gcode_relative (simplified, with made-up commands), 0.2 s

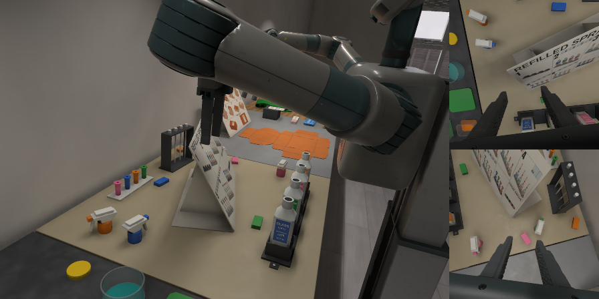R 527 -360 315, 13 32 -94, 93 -38 0, 47. L 469 187 297, 1 0 -100, 3 -100 0, 68. Base. Camera 171 917 563, 31 -88 -36, -93 -36 9

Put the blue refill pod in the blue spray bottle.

T1 G91 G1 X-0.5 Y0.1 Z0.3
T2 G91 G1 X49.6 Y-10.6 Z3.3 A0.2 B-2.7 C9.5 S64.1
